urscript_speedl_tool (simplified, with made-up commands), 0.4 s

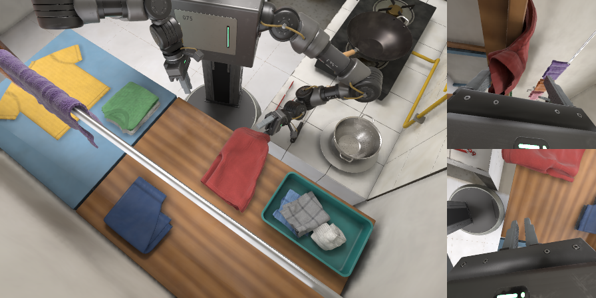R -133 790 554, 19 94 -28, -13 -26 -96, 14. L 126 961 457, -80 -13 -58, 8 -99 12, 100. Base. Camera 1751, -1 93 38, 100 1 0

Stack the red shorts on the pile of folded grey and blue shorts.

right: speedl(in_tool([0.000, 0.000, 0.000, 0.00, 0.00, 0.00]), a=5)
right: rq_move(222)
left: speedl(in_tool([-0.002, 0.052, -0.009, 0.16, 0.01, -0.06]), a=5)
left: rq_move(24)
set_base([0.000, 0.000, 0.000])
